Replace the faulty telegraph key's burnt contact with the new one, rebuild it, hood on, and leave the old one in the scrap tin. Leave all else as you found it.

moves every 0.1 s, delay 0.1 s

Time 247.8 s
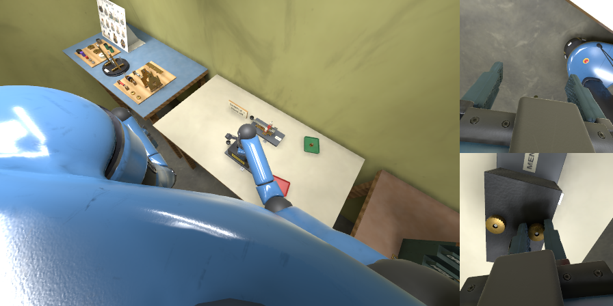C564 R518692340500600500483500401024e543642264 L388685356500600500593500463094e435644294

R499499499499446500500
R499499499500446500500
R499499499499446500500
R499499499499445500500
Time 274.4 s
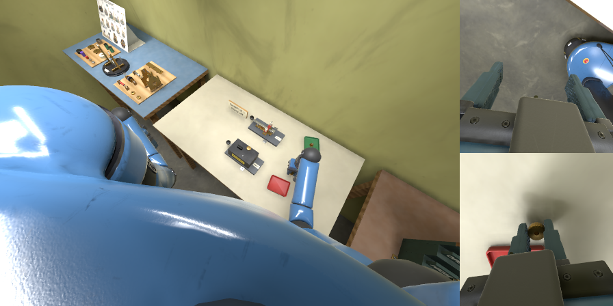C564 R588707320500600500595500468024e561648245 L388685356500600500593500463094e435644294

R502505499500508500500
R500506499
R500506500
R500506500500500500514
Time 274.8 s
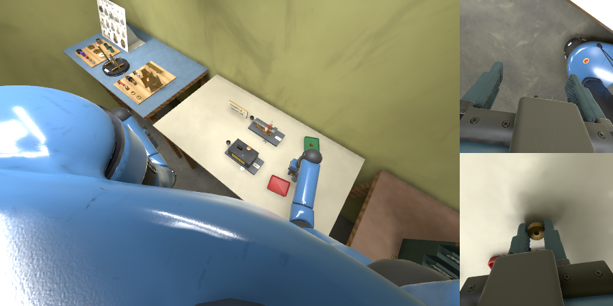C564 R589710320500600500590500456024e561648245 L388685356500600500593500463094e435644294

hold
hold
R499500500
hold
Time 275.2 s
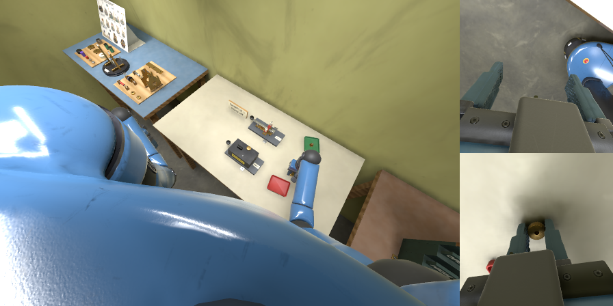C564 R589711320500600500590500456034e561648245 L388685356500600500593500463094e435644294

hold
hold
hold
R501489500
R498480501500501500497
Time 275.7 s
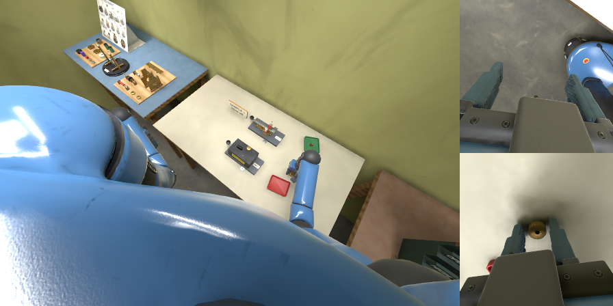C564 R589711320500600500590500456038e561648245 L388685356500600500593500463094e436644294

R488478506500506500500
R476480512500511500500
R466481517500511500500
R459481520500509500500
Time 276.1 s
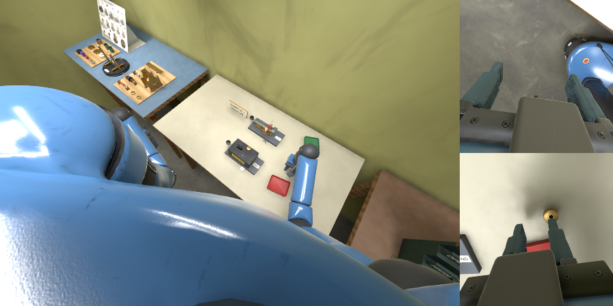C564 R582701324500600500584500446035e560648246 L388685356500600500593500463094e435644294

R457481522500508500500
R457483522500508501500
R457484522500507501500
R457484522500507501500
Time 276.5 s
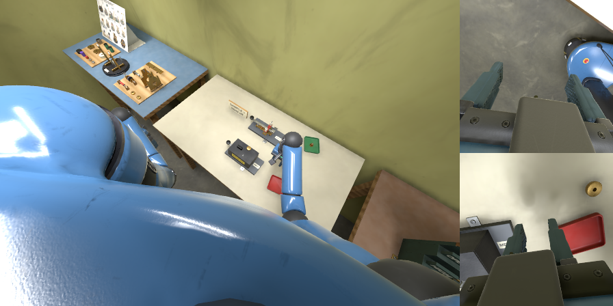C564 R563693333500600500577500436035e557646253 L388685356500600500593500463094e436644294

R456485522500507500500
R456487522500507500500
R456488522500508501500
R457491522500510501500
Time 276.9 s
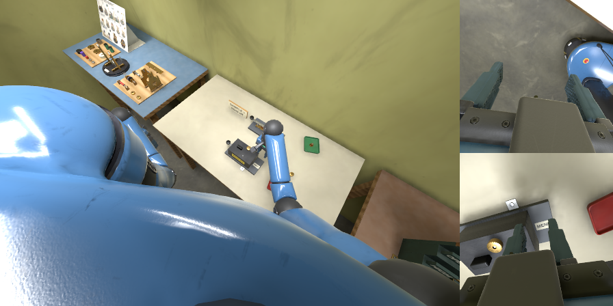C564 R545688342501600500570499429035e552643264 L388685356500600500593500463094e435644294

R462498519501511500500
R470504514501511500500
R484509507500507501500
R496512502500503501500
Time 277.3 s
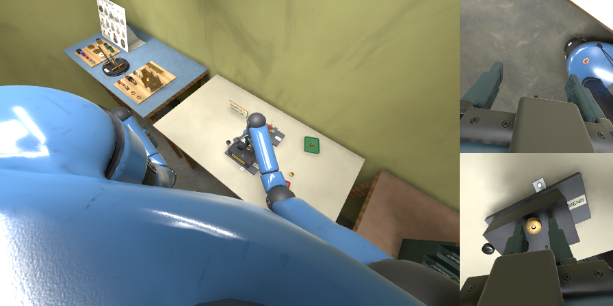C564 R528687351501600500557499418035e545638273 L388685356500600500593500463094e436644294

R501510500
R501507499
R501504500
hold
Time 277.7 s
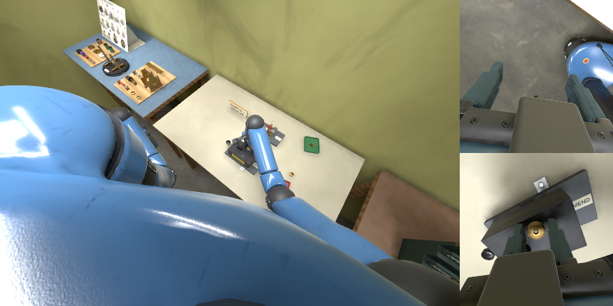C564 R527691351500600500555500417035e545637273 L388685356500600500593500463094e435644294

hold
R500499500500500500465
hold
hold
hold
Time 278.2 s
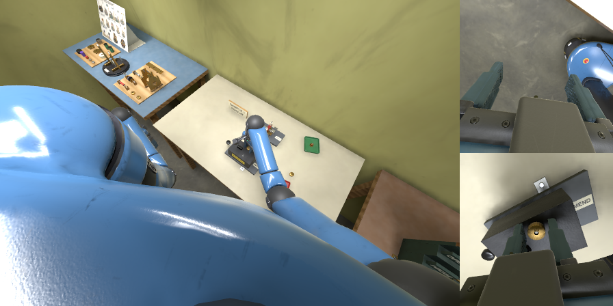C564 R527691351500600500555500417035e545637273 L388685356500600500593500463094e436644294

hold
hold
hold
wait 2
R500500499500477500500
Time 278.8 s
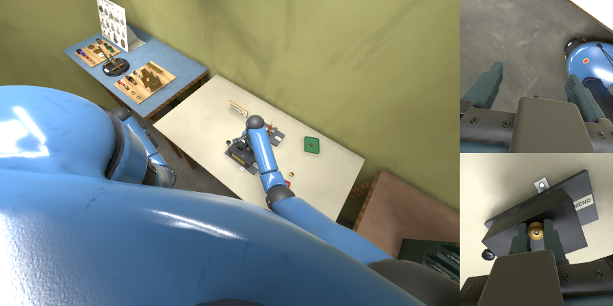C564 R527691351500600500555500417023e545637273 L388685356500600500593500463094e436644294

R500500499500454500500
R500500499500447500500
R500500499500446500500
R500500499500446500500
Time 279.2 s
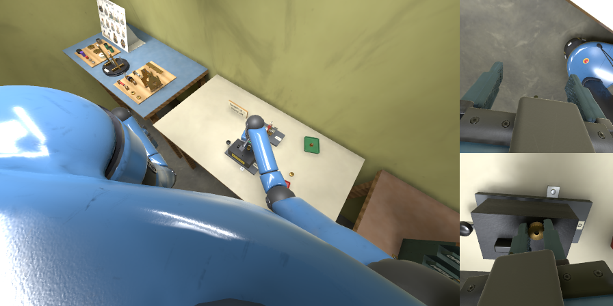C564 R527691351500600500595500468023e545637273 L388685356500600500593500463094e436644294

R500500499500447500500
R500500500500447500500
R500500500500446500500
R500500500500446500500
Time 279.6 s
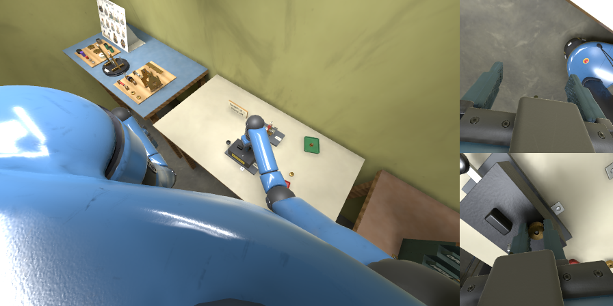C564 R527691351500600500588500547023e545637273 L388685356500600500593500463094e436644294

R500500499500447500500
R500500499500447500500
R500500499500446500500
R500500499500446500500
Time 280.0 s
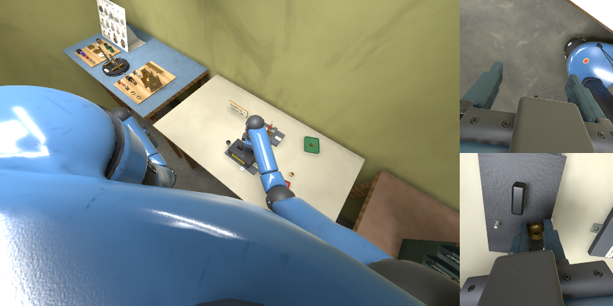C564 R527691351500600500525500597023e545637273 L388685356500600500593500463094e436644294

R500500499500447500500
R500500499500447500500
R500499499500446500500
R500499499500446500500
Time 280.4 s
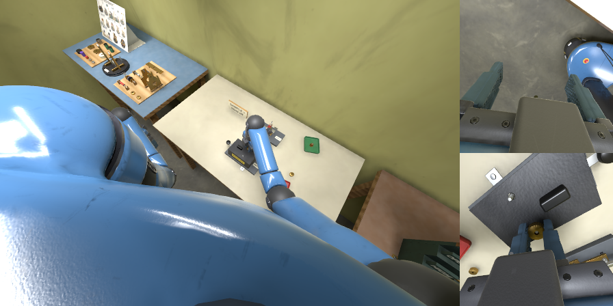C564 R527691351500600500455500589023e545637273 L388685356500600500593500463094e436644294

R500499499500447500500
R500499499500447500500
R500499499500450500511
R500499499500469500500
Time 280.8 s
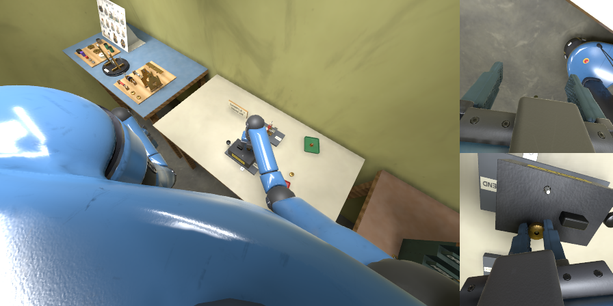C564 R527691351500600500402500518023e545637273 L388685356500600500593500463094e436644294

hold
R500500499500499500500
hold
hold
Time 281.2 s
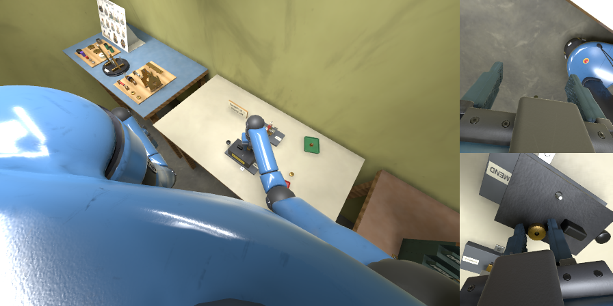C564 R527691351500600500400500500034e545637273 L388685356500600500593500463094e436644294

R500499500
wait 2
R500500500500523500500
R500500500500546500500
R500499500500553500500
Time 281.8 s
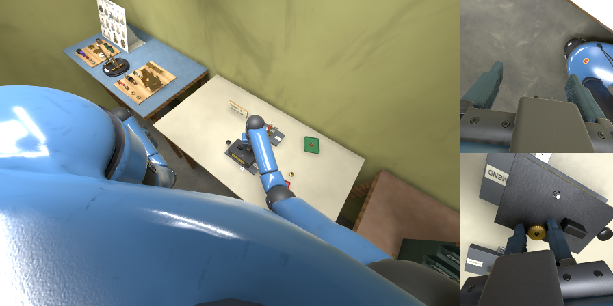C564 R527691351500600500401500515034e545637273 L388685356500600500593500463094e436644294

R500499500500554500500
R500500500500554500500
R500500500500554500500
R500500499500554500500
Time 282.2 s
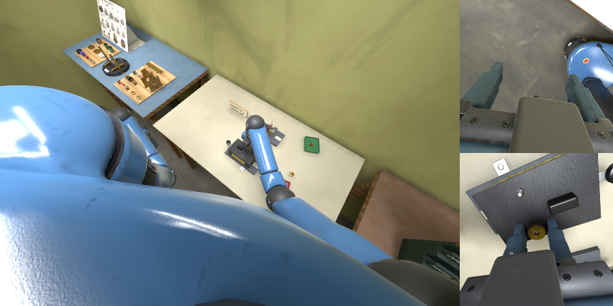C564 R527691351500600500444500583034e545637273 L388685356500600500593500463094e436644294

R500500499500554500500
R500500500500554500500
R500499500500554500500
R500499500500554500500
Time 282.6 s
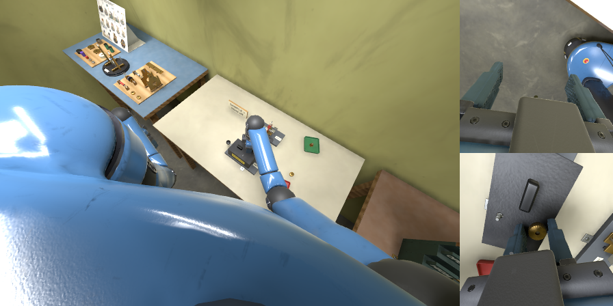C564 R527691351500600500524500597034e545638273 L388685356500600500593500463094e436644294

R500500500500554500500
R500500500500554500500
R500500500500554500500
R500500500500554501500
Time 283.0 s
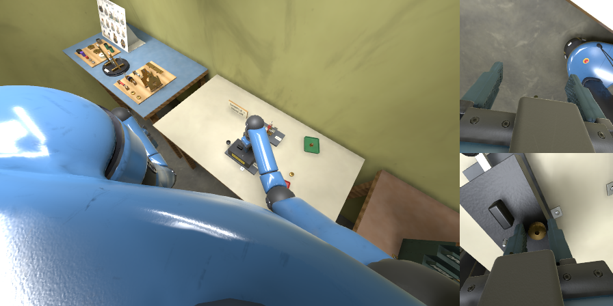C564 R527691351500600500588500548034e545637273 L388685356500600500593500463094e436644294

R500499500500555501500
R501499499500555500500
R501500500500554500500
R500500500500554500500
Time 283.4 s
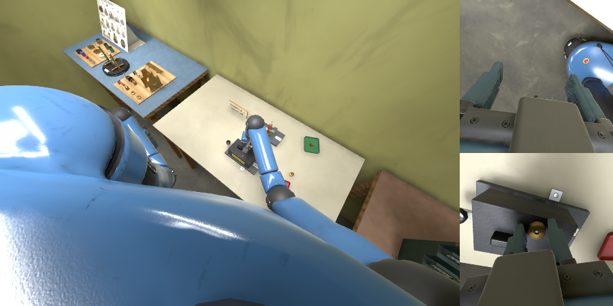C564 R527691351500600500597500476034e545638273 L388685356500600500593500463094e436644294

R500499500500554500500
R500500500500554500500
R500500500500554500500
R500500500500554500500
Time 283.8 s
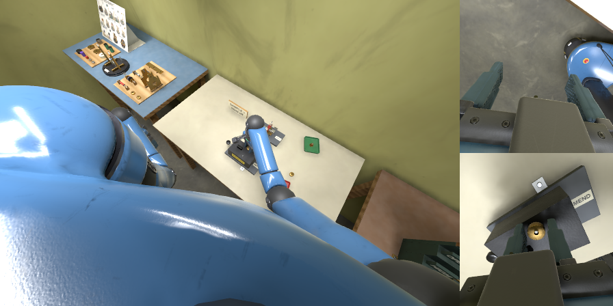C564 R527691351500600500539500408034e545637273 L388685356500600500593500463094e436644294

R500500499500554500500
R500499499500554500500
R500499500500554500500
R500500500501554500500
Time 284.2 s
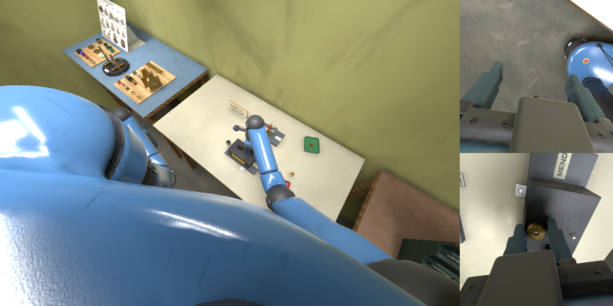C564 R527691351500600500458500409034e545637273 L388685356500600500593500463094e436644294

R500500500500550500500
R500500500500531500500
R500499500500511500500
hold
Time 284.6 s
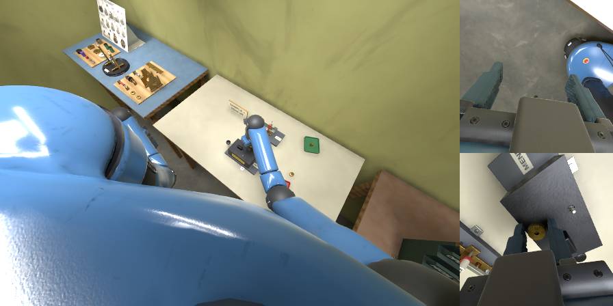C564 R527691351500600500411500454034e545637273 L388685356500600500593500463094e436644294

R500500500500499500467
R500500500
hold
hold
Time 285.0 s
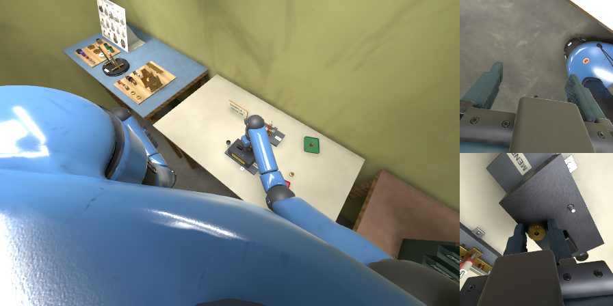C564 R527691351500600500410500457033e545637273 L388685356500600500593500463094e436644294

hold
hold
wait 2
R500500500500477500500
R500500500500454500500
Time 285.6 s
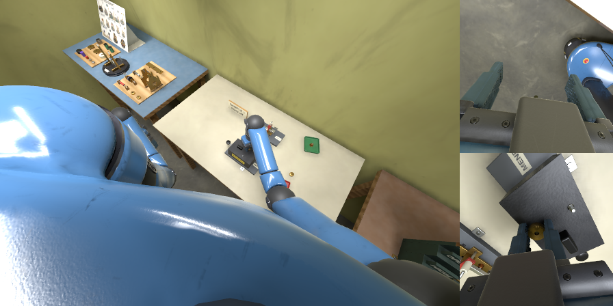C564 R527691351500600500412500453024e545637273 L388685356500600500593500463094e436644294

R500499500500447500500
R500499499500446500500
R500499499500446500500
R500499499500446500500
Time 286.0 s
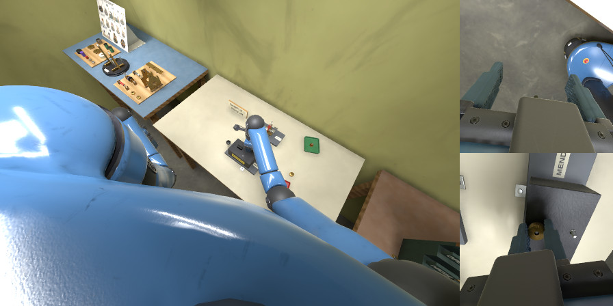C564 R527691351500600500474500403024e545637273 L388685356500600500593500463094e435644294

R500499499500446500500
R500499499500446500500
R500499499500446500500
R500499499500445500500
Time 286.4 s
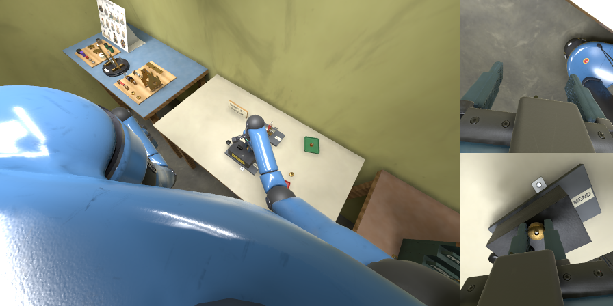C564 R527691351500600500554500416024e545637273 L388685356500600500593500463094e436644294

R500499499500446500500
R500499499500446500500
R500499499500446500500
R500499499500446500500
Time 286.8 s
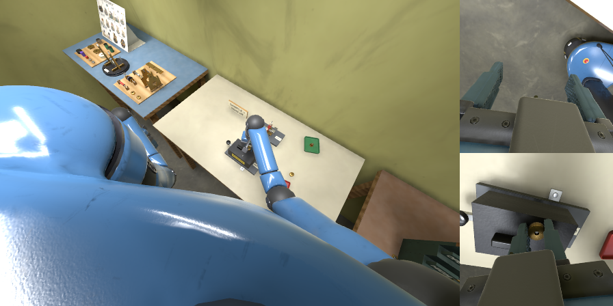C564 R527691351500600500599500484024e545637273 L388685356500600500593500463094e436644294

R500499499500446500500
R500499499500445500500
R500499499500446500500
R500499499500446500500
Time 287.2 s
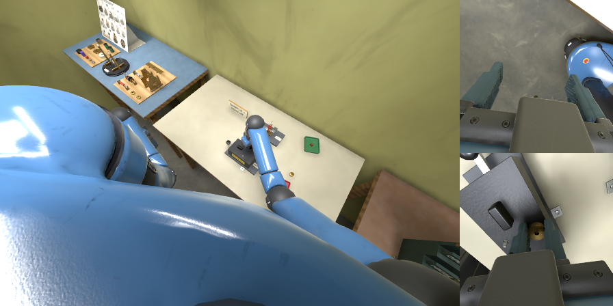C564 R527691351500600500578500562024e545637273 L388685356500600500593500463094e436644294

R500499499500446500500
R500499499500446500500
R500499499500446500500
R500499499500446500500
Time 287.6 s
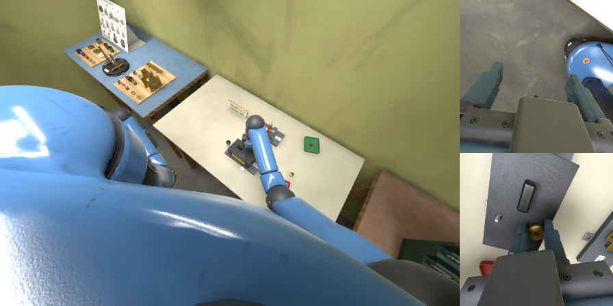C564 R527691351500600500507500600024e545637273 L388685356500600500593500463094e436644294

R500499499500445500500
R500499499500446500500
R500499499500446500500
R500499499500446500500
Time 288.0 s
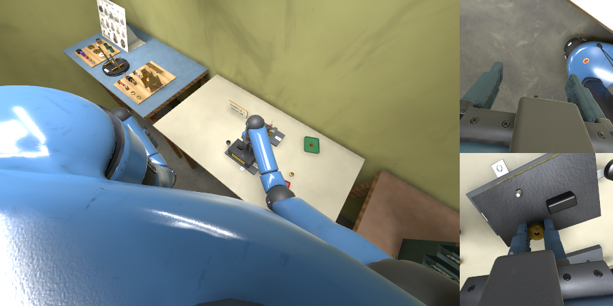C564 R527691351500600500430500572024e545637273 L388685356500600500593500463094e435644294

R500499499500446500500
R500499500500450500510
R500499500500469500509
R500499500500489500500
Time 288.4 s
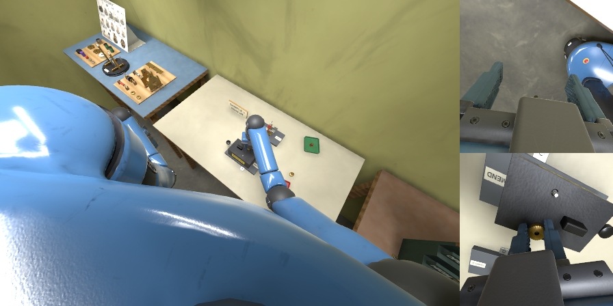C564 R527691351500600500400500504024e545637273 L388685356500600500593500463094e435644294

hold
hold
hold
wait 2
R500500499500523500500
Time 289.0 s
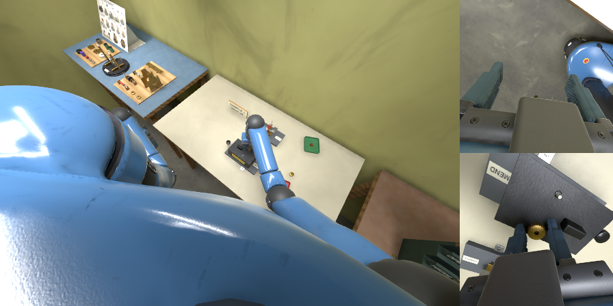C564 R527691351500600500400500500033e545637274 L388685356500600500593500463094e436644294

R500500499500546500500
R500500500500554499500
R500500500500554499500
R500500500500554500500
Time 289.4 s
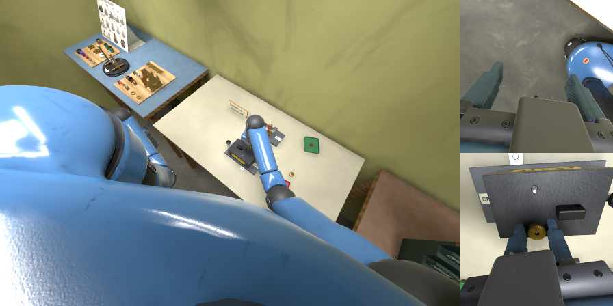C564 R527691351500600500421501562033e545637273 L388685356500600500593500463094e436644294

R500500500500554500500
R500499500500554500500
R500499499500554500500
R501500499500554500500
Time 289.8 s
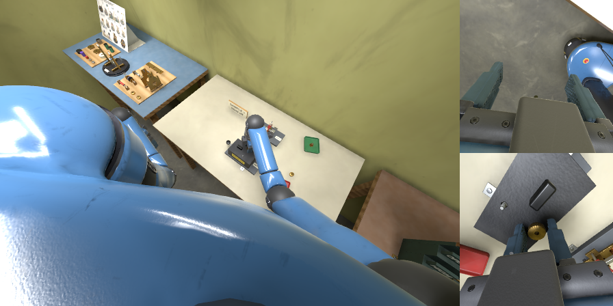C564 R527691351500600500492500600033e545637273 L388685356500600500593500463094e436644294

R500500500500554500500
R500500500500554500500
R500500500500554500500
R500500500499554500500
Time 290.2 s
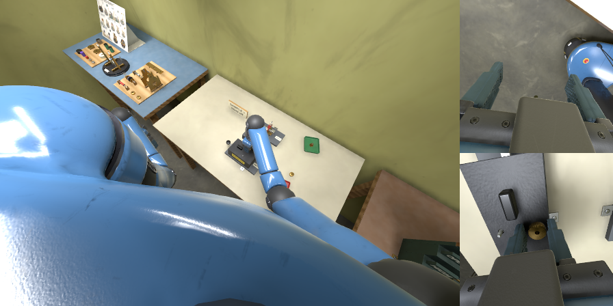C564 R527691351500600500569500573033e545637273 L388685356500600500593500463094e436644294

R500500500499555500500
R500499500500554500500
R500500499500554500500
R500500499500554500500
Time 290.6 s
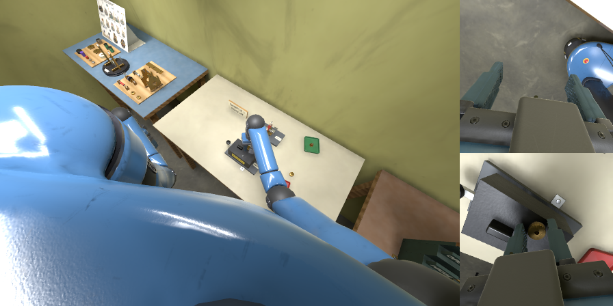C564 R527691351499600499600501498033e545637274 L388685356500600500593500463094e436644294

R500500500500554500500
R500500500500554500500
R500500500500554500500
R500499500500554500500
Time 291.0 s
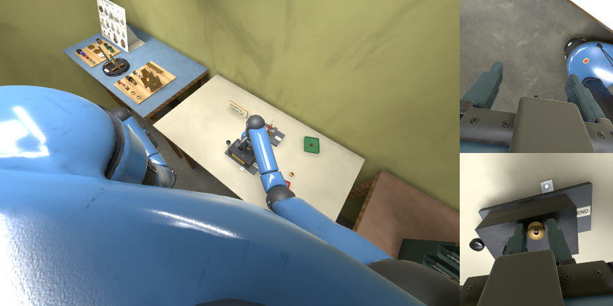C564 R527691351499600500565500424033e545637273 L388685356500600500593500463094e436644294

R500499500500554500500
R500500500499554500500
R500500500499554500500
R500500500500554499500
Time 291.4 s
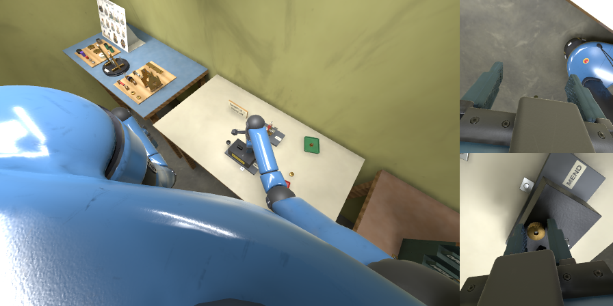C564 R527691351499600499488499401033e545637273 L388685356500600500593500463094e436644294

R500500500500554499500
R500500500500554500500
R501499500500551500500
R501500499500531500500
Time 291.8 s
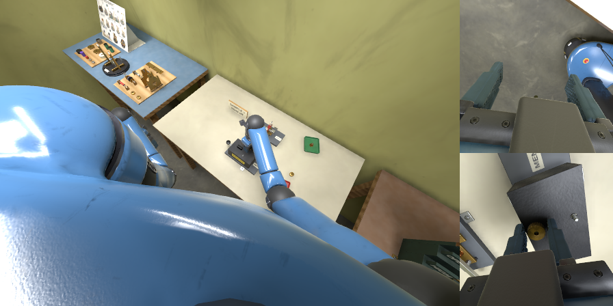C564 R527691351500600500419500442033e545637273 L388685356500600500593500463094e436644294

R500500499500510500500
hold
R500499500500500500467
hold
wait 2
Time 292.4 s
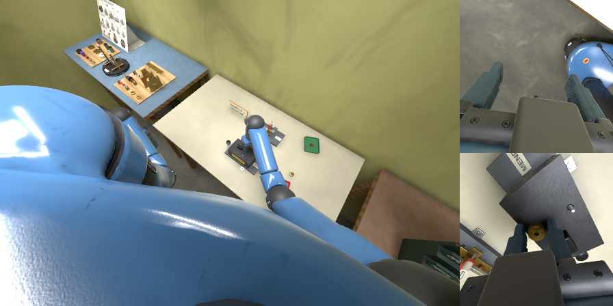C564 R527691351500600500409500458033e545637273 L388685356500600500593500463094e436644294

R500500500
hold
hold
hold
R500500500501477500500
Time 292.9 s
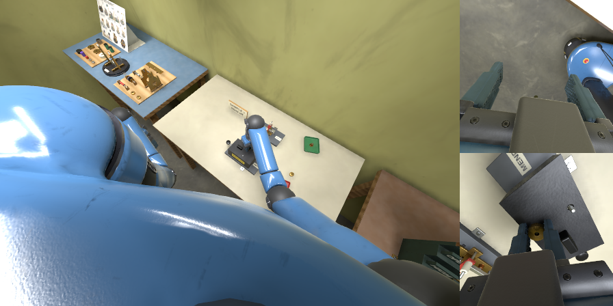C564 R527691351500600500409500458023e545637273 L388685356500600500593500463094e435644294

R500500500501454500500
R500500500500447500500
R499500500500446500500
R499500500500445500500
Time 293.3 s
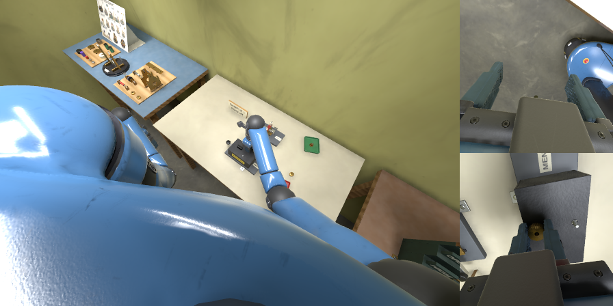C564 R527691351500600500445500416023e545637273 L388685356500600500593500463094e435644294

R499500499500445500500
R499500499500446500500
R499500499500446501500
R499500499500446501500
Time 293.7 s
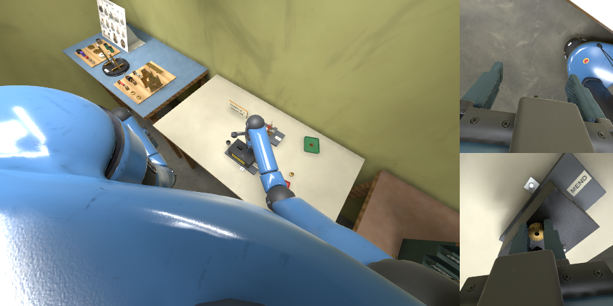C564 R527691351500600500526500403023e545637273 L388685356500600500593500463094e435644294

R499500499500446500500
R499500499500446500500
R500500498500446500500
R500500498499446500500
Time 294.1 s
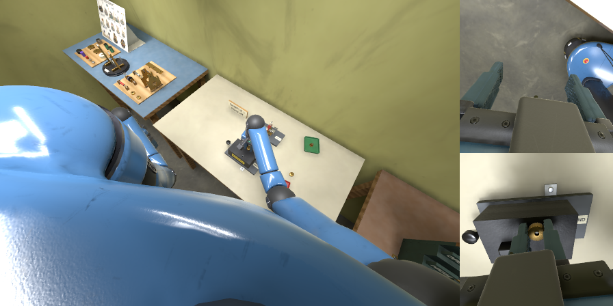C564 R527691351500600500589500454023e545637273 L388685356500600500593500463094e435644294

R500500499499445500500
R500500499500445500500
R500499499500446500500
R500499499500446500500
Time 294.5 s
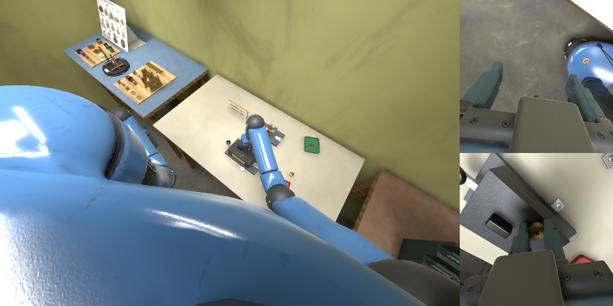C564 R527691351500600500594500535023e545637274 L388685356500600500593500463094e436644294

R500499499500446500500
R500499499500446500500
R500499499500446500500
R500499499500446500500
